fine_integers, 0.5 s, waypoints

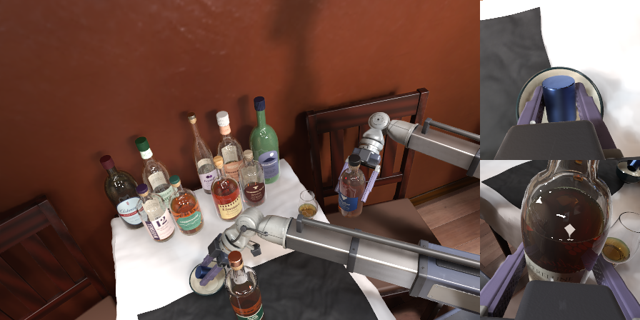R 548 271 117, -46 72 -52, 85 53 0, 71. L 531 770 61, 11 66 -75, 99 -16 0, 35. Camera 11 748 922, 71 -20 -67, -38 -92 -13
54774,27124,11687,-10508,-18999,-5888,7100,53113,77005,6131,-19613,-16619,-7427,3469

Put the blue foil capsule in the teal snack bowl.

54785,27068,11771,-10494,-18976,-5902,6107,52924,76626,3808,-20714,-17530,-5943,5002
